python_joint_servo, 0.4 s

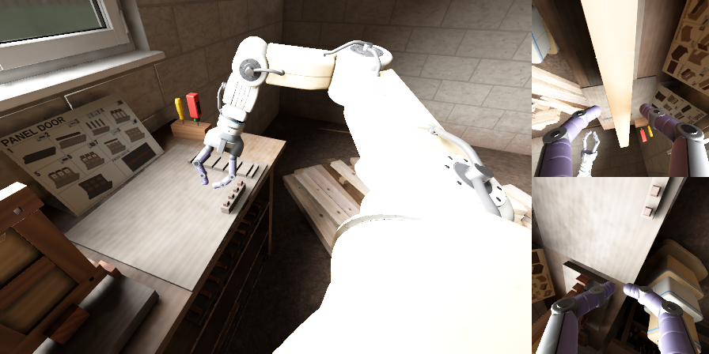R joints 107 61 -101 94 -70 23 -83, 435 -339 212, 16 41 -90, -83 -43 -35, 10, tips 0 -15 143, 0 12 143. L joints 128 39 -111 91 -55 34 -12, 483 181 356, 24 -50 -83, 96 23 14, 52, tips 0 34 146, 0 -34 146. Torso joints 540. Base. Head -54 40. Camera 69 -70 599, 44 -62 -65, -81 -58 0
right.servo_j([1.876, 1.072, -1.766, 1.640, -1.225, 0.398, -1.445])
right.gripper.move(0.010)
right.move_thumb(0.000, -0.015, 0.143)
right.move_index(0.000, 0.012, 0.143)
left.servo_j([2.242, 0.678, -1.935, 1.586, -0.963, 0.590, -0.218])
left.gripper.move(0.052)
left.move_thumb(0.000, 0.034, 0.146)
left.move_index(0.000, -0.034, 0.146)
torso.move(0.540)
base.move(0.000, 0.000, 0.000)
head.move(-0.948, 0.701)

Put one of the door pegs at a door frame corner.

right.servo_j([1.908, 0.844, -2.052, 1.341, -1.249, 0.209, -1.452])
right.gripper.move(0.030)
right.move_thumb(0.000, -0.023, 0.146)
right.move_index(0.000, 0.023, 0.147)
left.servo_j([2.367, 0.759, -1.876, 1.729, -1.050, 0.634, -0.132])
left.gripper.move(0.053)
left.move_thumb(0.000, 0.035, 0.146)
